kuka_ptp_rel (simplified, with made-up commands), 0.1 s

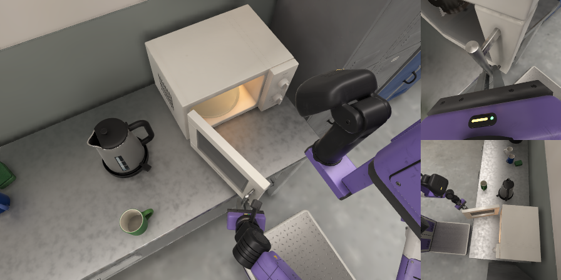R joints 40 -73 -55 119 -92 -45 61, 493 255 105, 53 -32 -79, -53 -85 0, 12. Torso joints 608. Camera 367 467 1048, 37 -22 -90, -48 -88 2

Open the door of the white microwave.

PTP_REL {A1 0.22, A2 1.60, A3 -2.95, A4 -3.01, A5 -1.32, A6 -3.49, A7 2.58}
GRIP(0.1)
SET_torso({t1 -0.8})
